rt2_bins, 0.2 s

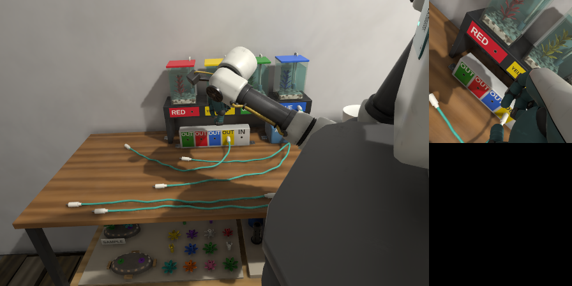R 478 -360 146, 11 -2 -99, 72 -68 9, 13, tips 17 27 107, 17 67 108, 6 44 74, -10 41 66, -21 39 60. Base. Camera 94 254 466, 47 -74 -48, -85 -52 -4

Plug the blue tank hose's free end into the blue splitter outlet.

0 127 128 126 128 128 128 220 128 128 128 128 128 128 128 128 128 128 128 128 128 128 128 128 128 128
